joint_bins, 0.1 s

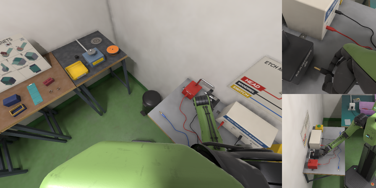R joints -2 24 93 -98 144, 387 -397 31, 40 -2 -92, -70 -65 -29, 1, tips 19 34 106, 20 56 108, 7 45 63, -10 43 56. Torso joints 876. Base. Camera 116 2 763, 48 2 -87, 4 -100 0

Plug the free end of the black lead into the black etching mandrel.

128 128 128 128 129 0 128 128 128 128 128 128 128 128 128 128 128 128 128 128 128 128
